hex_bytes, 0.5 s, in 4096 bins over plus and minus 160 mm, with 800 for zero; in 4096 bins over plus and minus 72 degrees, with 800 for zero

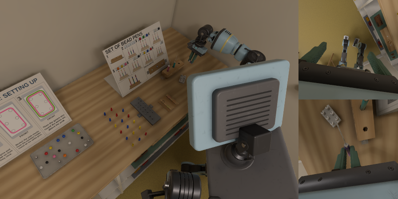R 349 876 897, -16 98 -15, -69 0 72, 11. L 123 697 73, 0 100 0, 10 0 100, 110. Base. Camera 1741, 7 83 55, 100 -8 0

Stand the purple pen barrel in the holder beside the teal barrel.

90F9567247FDA487FEFEE800800800800800800000800800800
